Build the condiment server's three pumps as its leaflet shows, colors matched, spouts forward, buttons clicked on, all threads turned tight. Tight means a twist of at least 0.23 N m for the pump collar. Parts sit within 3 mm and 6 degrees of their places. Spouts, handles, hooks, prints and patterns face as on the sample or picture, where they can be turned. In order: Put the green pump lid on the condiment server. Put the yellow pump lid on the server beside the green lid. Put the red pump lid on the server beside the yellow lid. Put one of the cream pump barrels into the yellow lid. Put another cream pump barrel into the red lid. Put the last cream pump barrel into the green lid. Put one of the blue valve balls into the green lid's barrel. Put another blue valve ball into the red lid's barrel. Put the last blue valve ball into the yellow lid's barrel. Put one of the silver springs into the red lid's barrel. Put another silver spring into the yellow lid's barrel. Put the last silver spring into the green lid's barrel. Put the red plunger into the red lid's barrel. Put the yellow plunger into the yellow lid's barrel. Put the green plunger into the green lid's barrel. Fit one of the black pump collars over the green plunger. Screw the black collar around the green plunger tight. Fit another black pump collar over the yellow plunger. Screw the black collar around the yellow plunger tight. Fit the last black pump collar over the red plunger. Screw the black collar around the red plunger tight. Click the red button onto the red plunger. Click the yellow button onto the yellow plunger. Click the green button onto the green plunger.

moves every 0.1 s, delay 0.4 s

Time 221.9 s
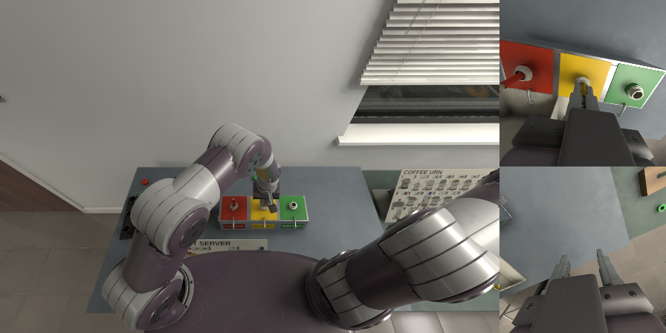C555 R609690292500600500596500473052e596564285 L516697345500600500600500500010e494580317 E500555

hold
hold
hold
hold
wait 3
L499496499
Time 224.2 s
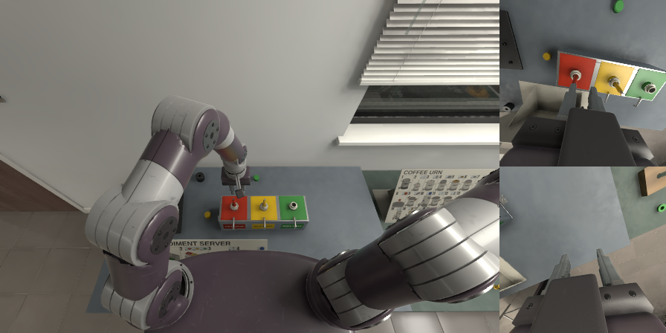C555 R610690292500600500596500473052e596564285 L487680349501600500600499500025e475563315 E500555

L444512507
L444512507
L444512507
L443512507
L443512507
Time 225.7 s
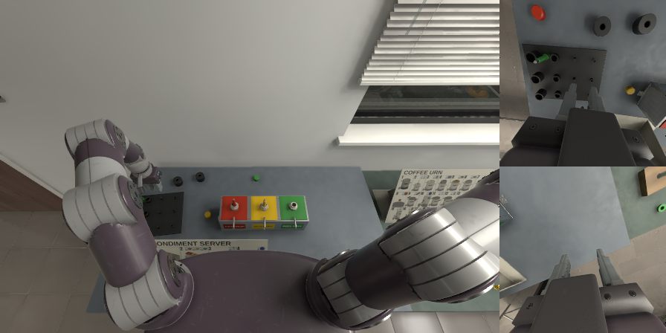C555 R610690292500600500596500473052e596564285 L400699362500600500600500500025e421585325 E500555

L475512502
L488508501
L495504500
L499501499500499500500
hold
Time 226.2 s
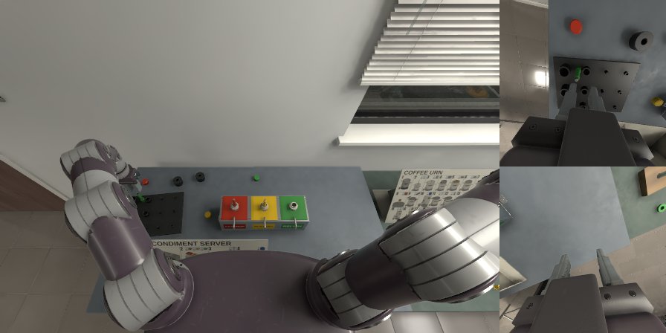C555 R610690292500600500596500473052e597564285 L376706365500600500600500500025e408601323 E500555

hold
L500504499
L500509499
L500516499
L500521499
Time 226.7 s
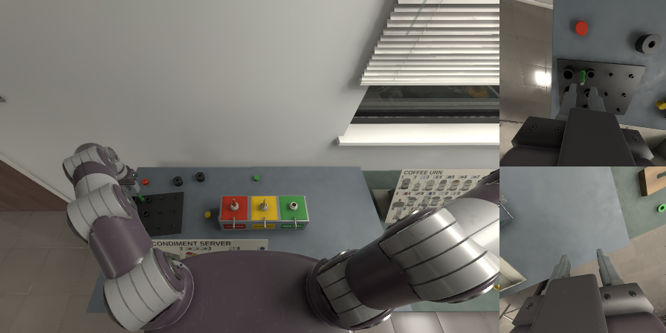C555 R610690292500600500596500473052e596564285 L374708365500600500600500501025e406606323 E500555

L500524499
L500523499
L500519499
L500511499
L500505499
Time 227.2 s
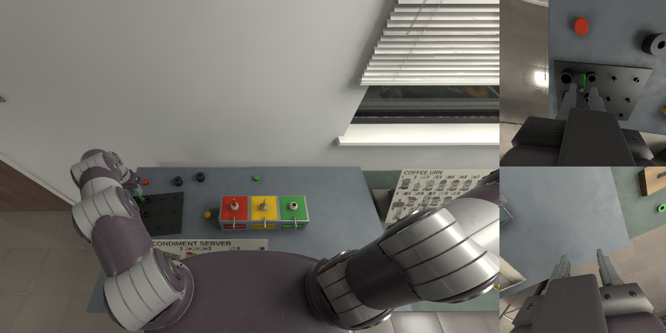C555 R610690292500600500596500473052e596564285 L374716365500600499600500501025e406612323 E500555

hold
hold
L500499499501500500482
hold
hold
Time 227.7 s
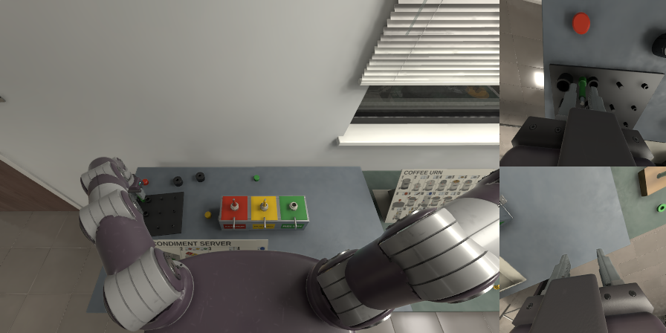C555 R610690292500600500596500473052e596564285 L374723365500600500600500501025e406621323 E500555

L501499499
hold
L501499499500500500497
L500499499500500500497
hold
hold
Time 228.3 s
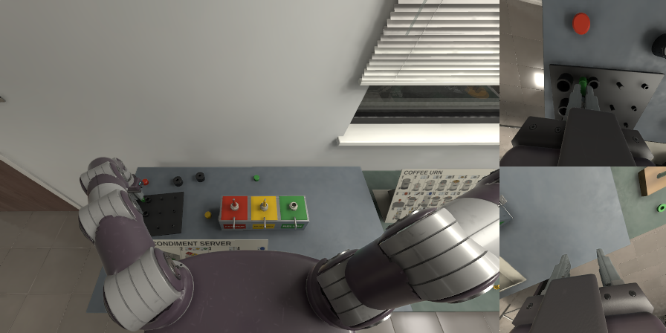C555 R610690292500600500596500473052e596564285 L374723365500600500600500501010e406621323 E500555

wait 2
L501493499
L501487499
L502479500
L506475500
L519476500
L533480501499501500500
L545484502
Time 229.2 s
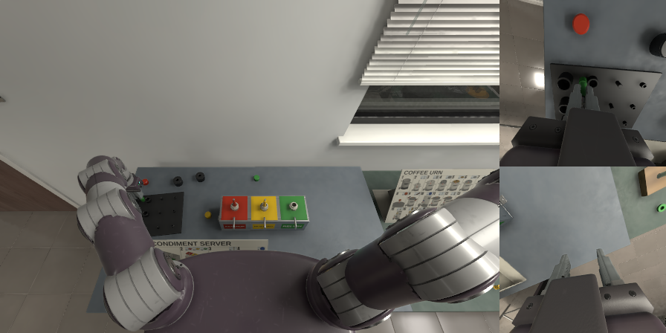C555 R610690292500600500596500473052e597564285 L374721365500600501600500501010e406618323 E500555

L551487502
L554488502
L554489502
L554490502
L553490502
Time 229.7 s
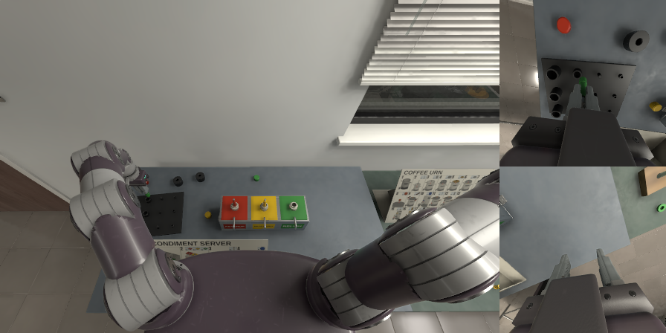C555 R610690292500600500596500473052e597564285 L387710366499600500600501500010e413602326 E500555

L553489503
L554489503
L554490503
L553490502
L553490503
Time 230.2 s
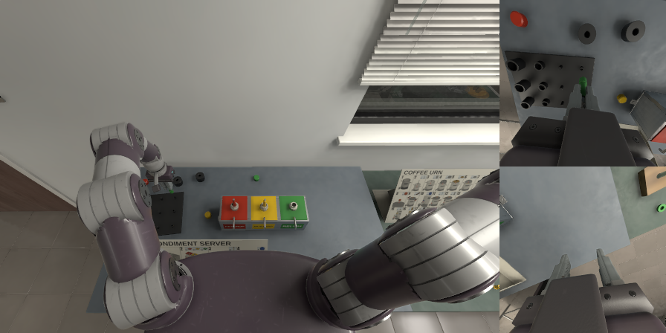C555 R610690292500600500596500473052e596564285 L415705368499600500600501500010e429590330 E500555

L553490503
L553490503
L553489503
L553489502
L553489501
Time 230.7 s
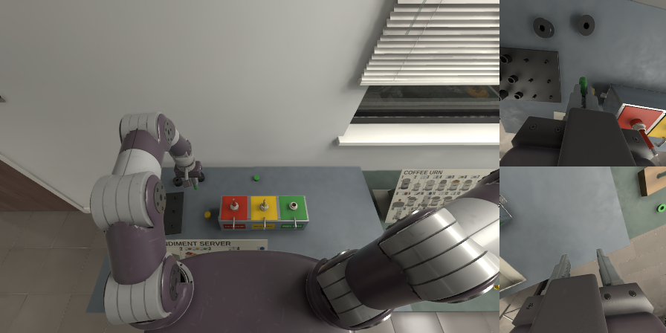C555 R610690292500600500596500473052e596564285 L444699370499600500600501500010e447584331 E500555

L553490498500500500500
L553490496
L553489494
L553489492
L552490488
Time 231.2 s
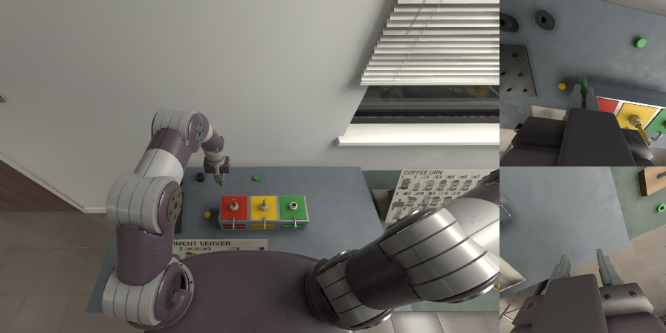C555 R610690292500600500596500473052e596564285 L472694371500600500600500500010e465581330 E500555

L551490485
L549490482
L549490479
L548489476
L546490474
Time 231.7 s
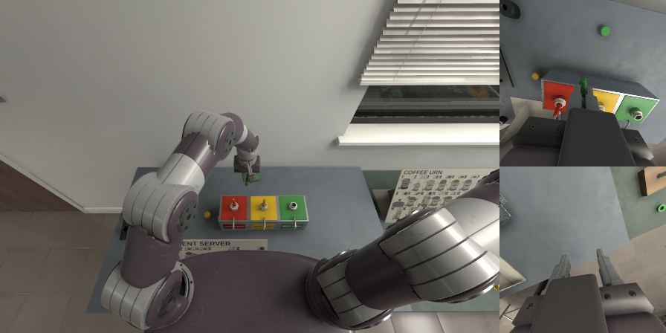C555 R610690292500600500596500473052e596564285 L501689368499600500600501500010e482579325 E500555

L546492472
L544495473
L539501477
L532509480
L519512488
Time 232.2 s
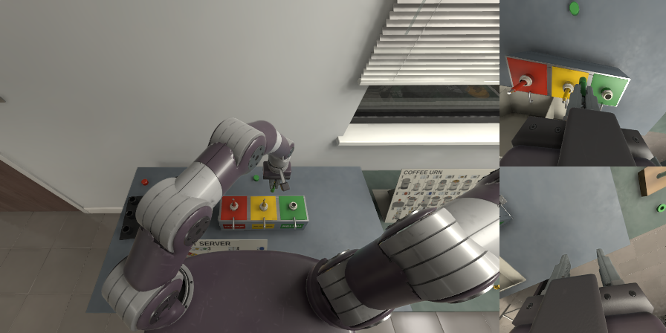C555 R609690292500600500596500473052e596564285 L527684356499600500600501500010e496578317 E500555

L507512495
hold
L499502499
hold
hold
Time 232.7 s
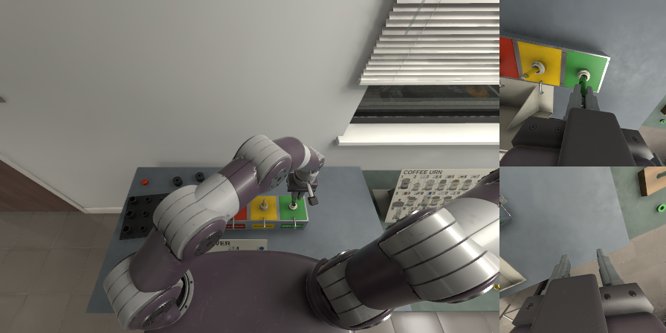C555 R609690292500600500596500473052e595564286 L545686346499600500600501500010e506583311 E500555

hold
L499501499
L498503499
L498504499
L499505499
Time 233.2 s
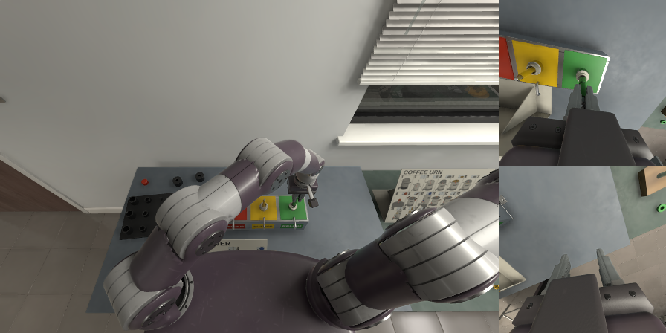C555 R609690292500600500596500473052e595564286 L546688345500600500600500500010e507584311 E500555

L499505499
L499505499
L499505499
L499506499
L499506499
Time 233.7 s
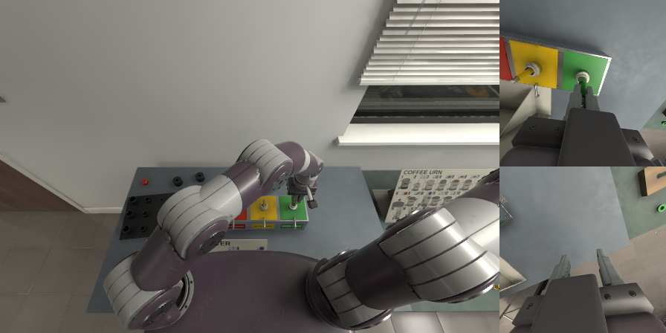C555 R609690292500600500596500473052e595564286 L546690345500600500600500500010e507586311 E500555

L499507499
L499507499
L499507499
L499507499
L499508499
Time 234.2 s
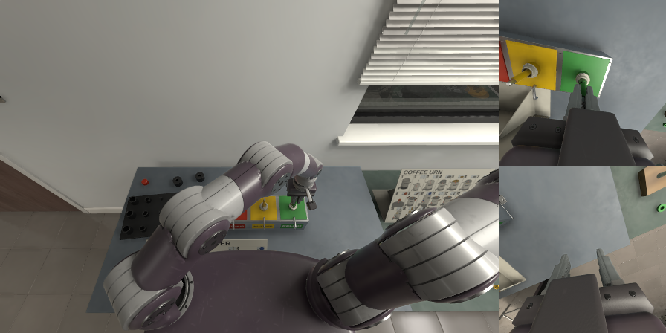C555 R609690292500600500596500473052e596564286 L546693345500600500600500500010e508588312 E500555

L499508499
L499507499
L499507499
L499507499
L499507499
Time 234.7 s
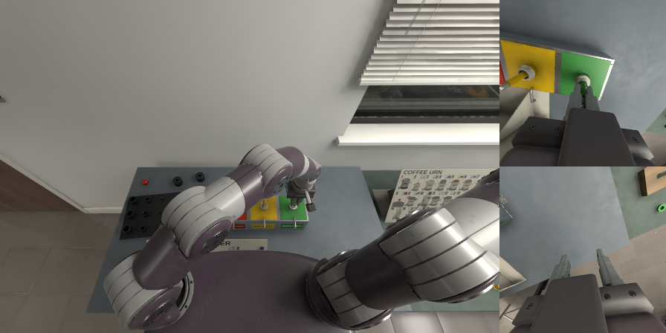C555 R609690292500600500596500473052e596564286 L546696345500600500600500500010e508590312 E500555

L499509499
L499500500
hold
hold
L499500499
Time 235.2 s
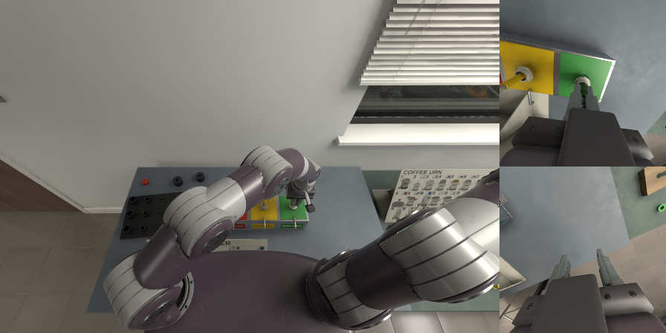C555 R610690292500600500596500473052e596564286 L546698346500600500600500500010e509592313 E500555

hold
hold
L498500498
L498500497
hold
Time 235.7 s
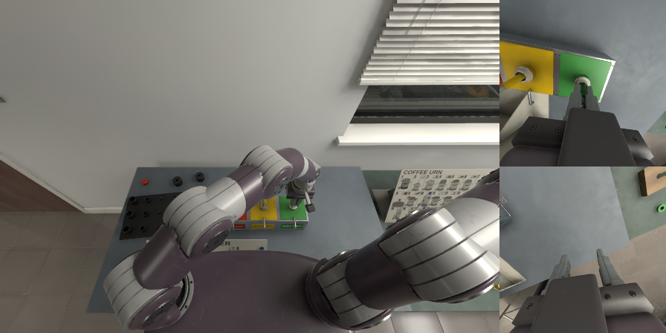C555 R609690292500600500596500473052e595564286 L546698345500600500600500500010e508592312 E500555

hold
hold
L498500498500500500515
hold
hold
hold
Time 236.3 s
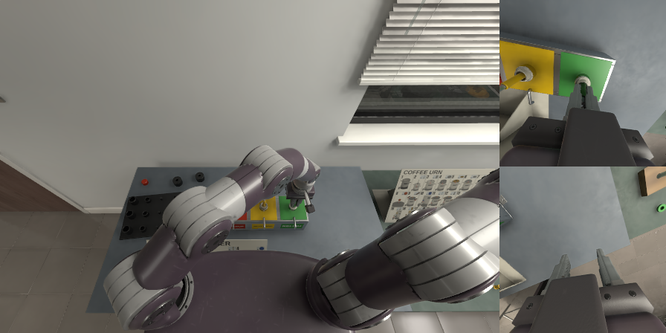C555 R609690292500600500596500473052e595564286 L546698345500600500600500500010e508591312 E500555

L500495499
L499490499
L499480499
L499469499
L493463498500500500534
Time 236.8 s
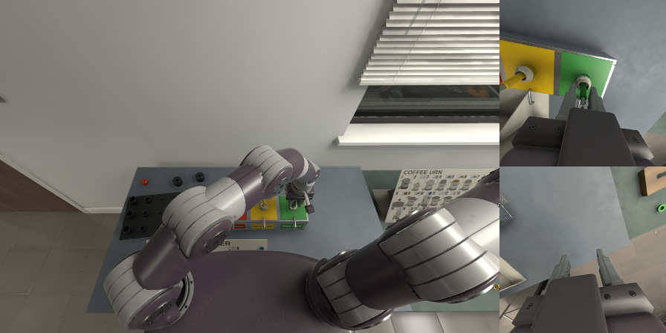C555 R609690292500600500596500473052e595564286 L546698345500600500600500500025e508591312 E500555

L483465496
L469472493
L456479491
L447487489
L443492488
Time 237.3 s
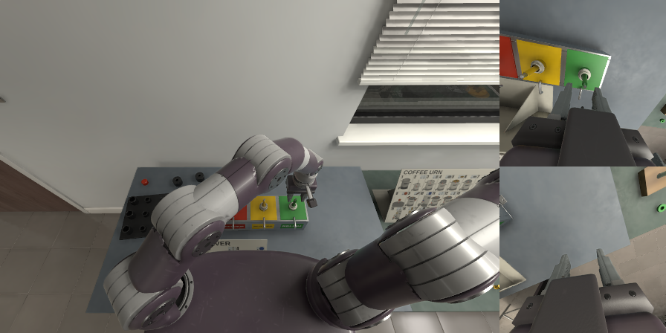C555 R609690292500600500596501473052e595564286 L544684344500600500600500500055e506582310 E500555

L443494488
L444494488
L444495488
L443495488
L444495488
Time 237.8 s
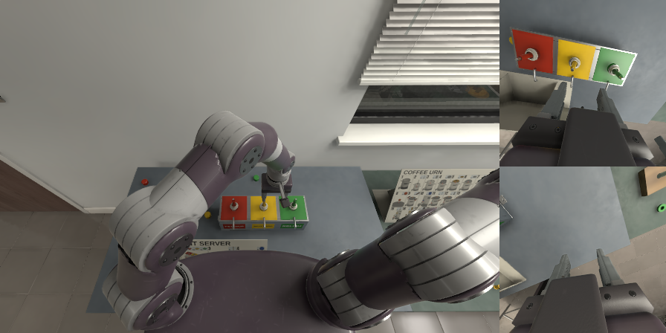C555 R609690292500600500596501473052e596564286 L520676340501600500600499500059e493565307 E500555

L444494489
L444494489
L444495488
L444495488
L445495488
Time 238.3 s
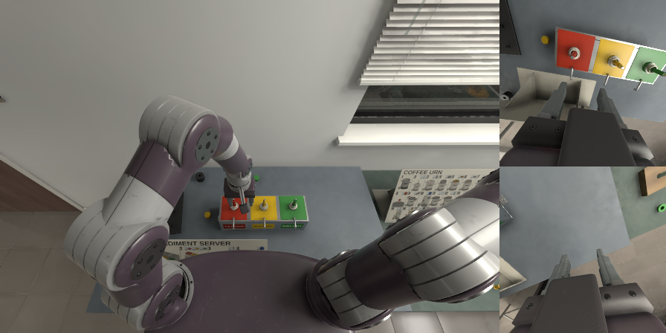C555 R610690292499600500596501473052e596564286 L491673334501600500600499500059e476555304 E500555

L445495487
L445495485
L446495482
L447494478
L449494475
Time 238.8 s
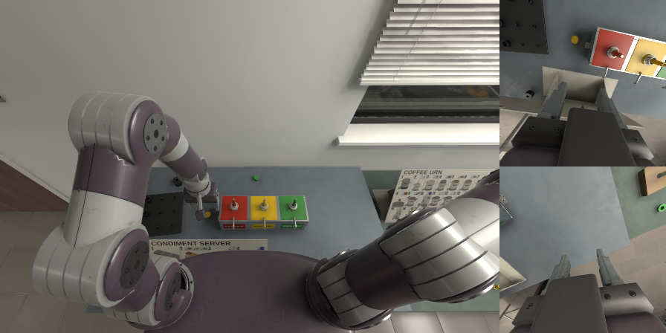C555 R610690292499600500596501473052e596564286 L462670328501600501600499500059e459550301 E500555

L451495471
L454495466499500501500
L458494462
L462495458
L466495454e484493476
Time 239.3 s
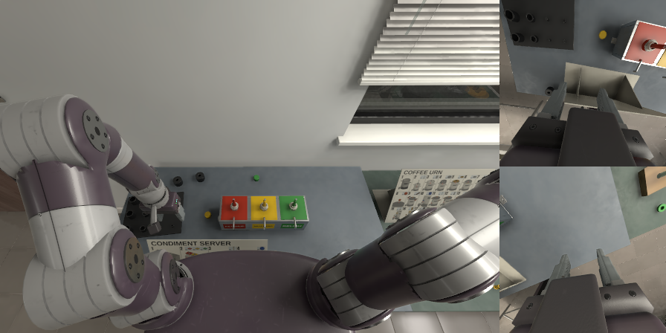C555 R610690292500600500596501473052e596564286 L435667317501600501600499500059e444546293 E500555

L470495452499500501500
L473496451
L474499450
L475504451499500501500
L477515457
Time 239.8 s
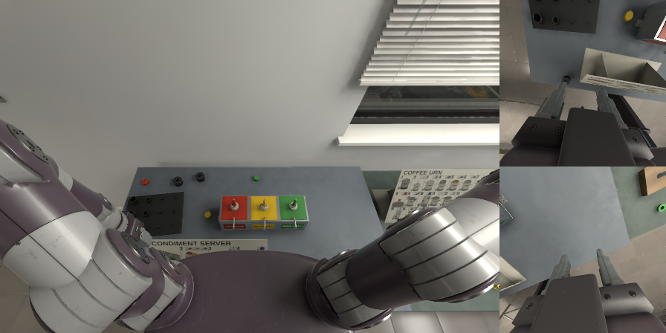C555 R610690292500600500596500473052e596565286 L415665296501600501600499500059e434544281 E500555

L482530466
L488542478
L494550489e452541498
L498554496e449547502
L499556499e453553503
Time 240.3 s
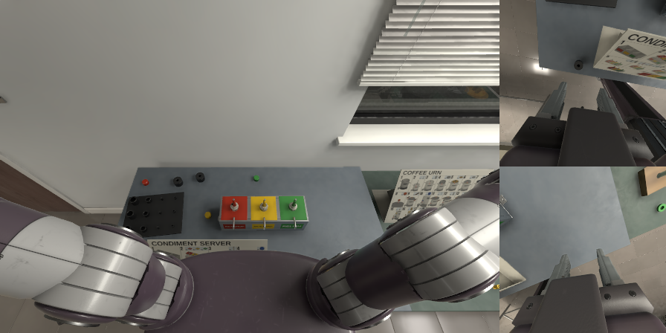C555 R610691292500600500596501473052e597565286 L402669272500600501600500500059e425545269 E500555

L499556500
L500556500
L501552500
L501548500
L500537500
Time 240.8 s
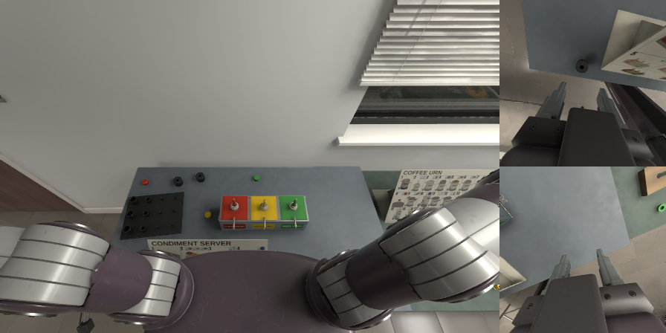C555 R610690292500600500596500473052e597564286 L400696267501600500600499500059e400566267 E500555

L500525500
L501514500
hold
hold
hold
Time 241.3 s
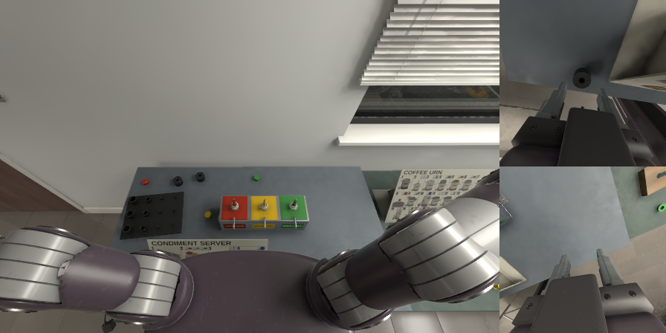C555 R610690292500600500596500473052e597564286 L400719268500600500600500500059e389593268 E500555

hold
hold
L499500501
hold
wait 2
L499504500
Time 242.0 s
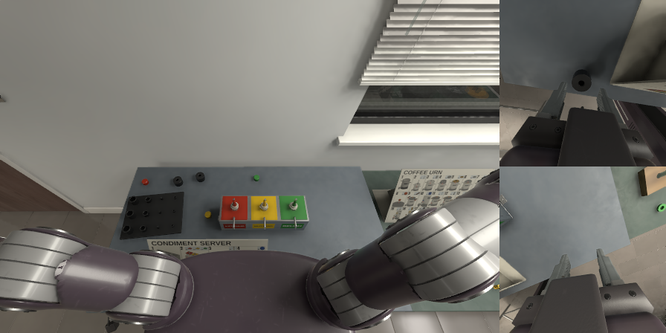C555 R610690292500600500596500473052e597564286 L400723268500600500600500500059e389597268 E500555

L499510499
L499518499
L499523500
L500521500
L500514500
hold
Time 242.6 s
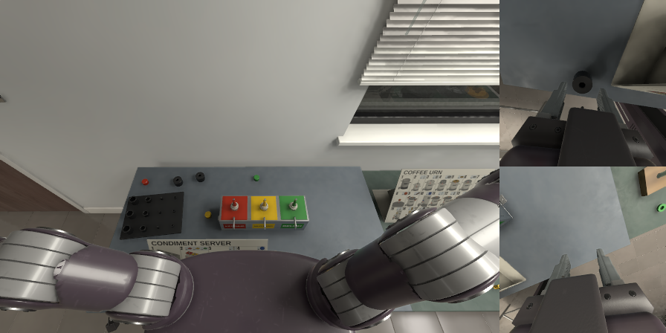C555 R610690292500600500596500473052e596564286 L400725268500600500600500500059e388599268 E500555

L501501500
L501500500500500500479
hold
hold
L500499500
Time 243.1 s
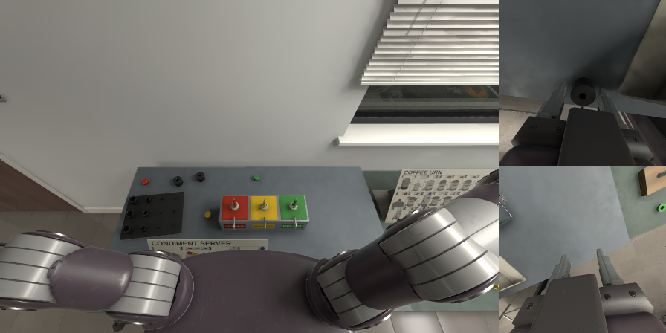C555 R610690292500600500596500473052e597564286 L399734268500600500600500500059e387608268 E500555

L500499500500500500495
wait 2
L500493500
L500485500
L500473500
L501462500
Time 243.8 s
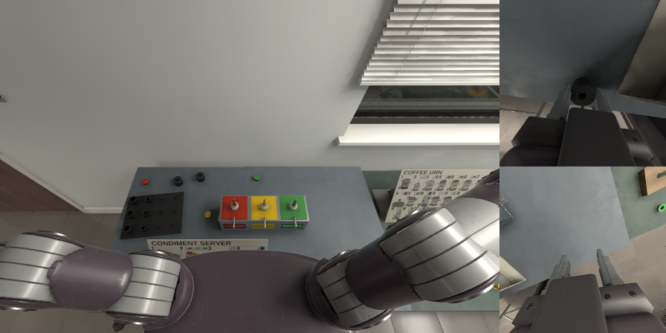C555 R610690292500600500596500473052e597564286 L399734268500600500600500500042e387608268 E500555

L500452500
L500446500
L500444500
L500444500
L500444500
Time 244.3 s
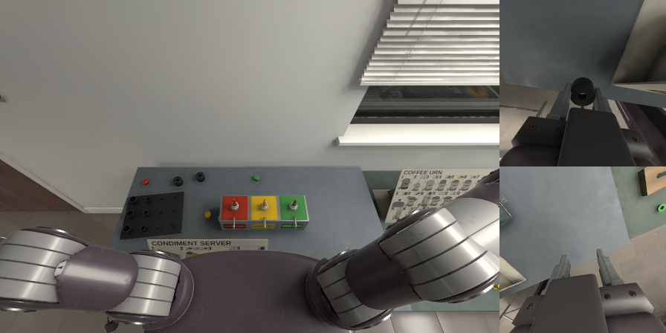C555 R610690292500600500596500473052e597564286 L400723268499600500600501500042e389597268 E500555

L500444500
L500444501
L501445503500499499500
L505450510500498499500
L509457519500496499500
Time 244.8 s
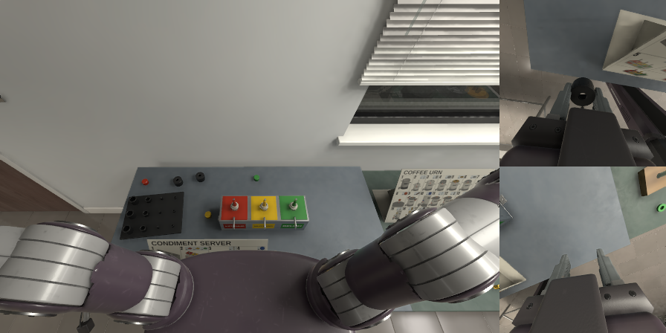C555 R610690292500600500596500473052e596564286 L399694268499600500600501500042e400567267 E500555

L514470531500494499500
L519484542500492499500
L522496548501491499500
L524503550501490499500
L527505549501490499500
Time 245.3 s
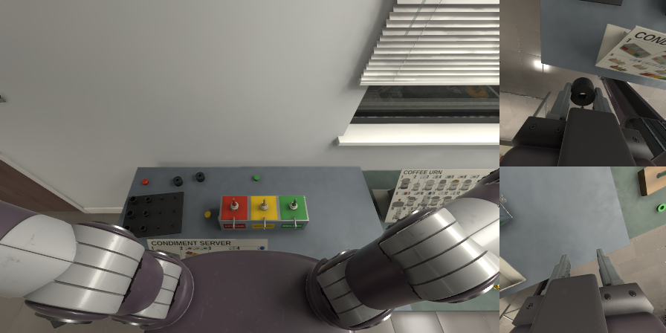C555 R610690292500600500596500473052e596564286 L402665273499600500600501505042e423543268 E500555

L530506547502489499500
L534506544502489499500
L537506542501489499500
L541506538501488499500
L544506535501487499500
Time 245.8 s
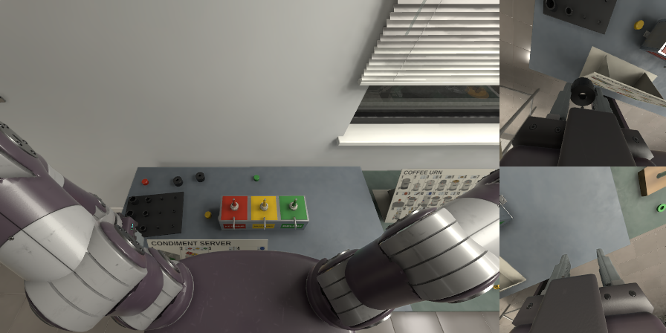C555 R610690292500600500596500473052e596564286 L415664298499600499598501522042e432541281 E500555

L547507530501487499500
L549507526501488499500
L551506522501488499500
L553506518501488499500
L554506514501488499500
